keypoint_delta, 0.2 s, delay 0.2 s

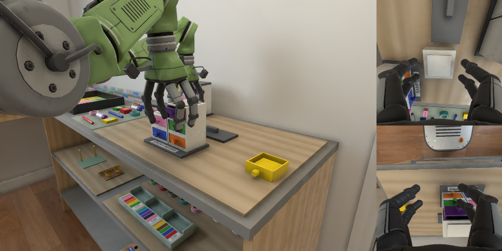R -43 151 502, 6 100 6, -70 0 72, 75, tips 18 -45 147, 18 45 147, -18 45 147, -18 -45 147. L -10 199 804, 0 100 1, -68 1 -74, 85, tips 18 51 147, 18 -50 147, -18 -51 147, -18 51 147. Base. Camera 275, -1 32 95, 100 2 0

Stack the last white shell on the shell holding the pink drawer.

R509500509504500497497500504t500500500i500501500m500501500r500500500 L500500500497500496503500503t500500500i500500500m500500500r500500500
